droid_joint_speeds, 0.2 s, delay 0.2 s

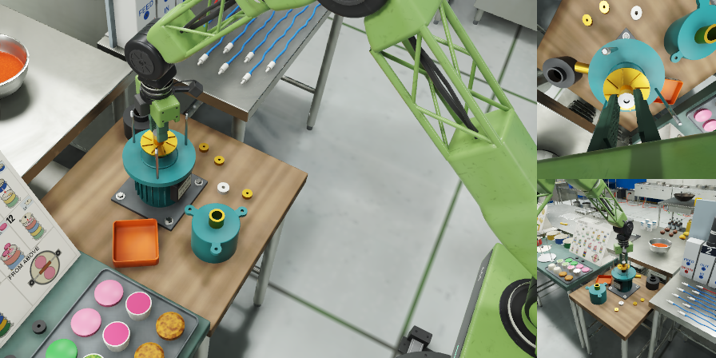R joints 0 46 94 0 41 -59, 920 2 207, 0 0 -100, -86 51 0, 23. Torso joints 681. Base. Camera 417 723 1190, 19 -59 -78, -88 -45 12

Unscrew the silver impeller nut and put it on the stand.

[0.00, 0.00, 0.00, 0.00, 0.00, -1.53, 1.00, 0.000, 0.000, 0.000, 0.00]
